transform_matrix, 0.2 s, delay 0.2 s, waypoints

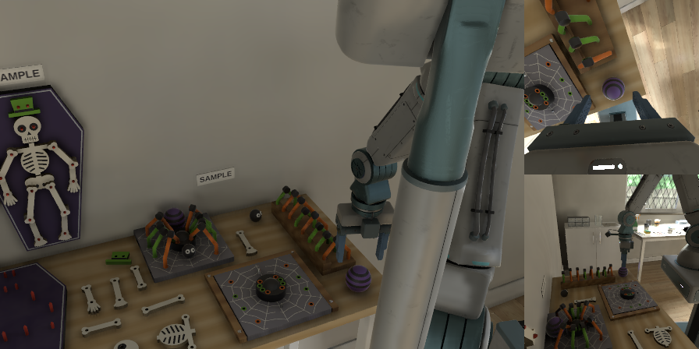R 423 -23 92, 0 0 -100, -7 -100 -1, 76. Base. Camera -430 365 846, 83 -17 -52, -18 -98 2
matrix: 0.998 -0.068 0.004 0.423 -0.068 -0.998 0.005 -0.023 0.004 -0.005 -1.000 0.092; gripper: 0.076
base: 0.000 0.000 0.000

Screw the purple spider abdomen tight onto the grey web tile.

matrix: 0.998 -0.069 0.005 0.423 -0.069 -0.998 0.004 -0.023 0.005 -0.005 -1.000 0.083
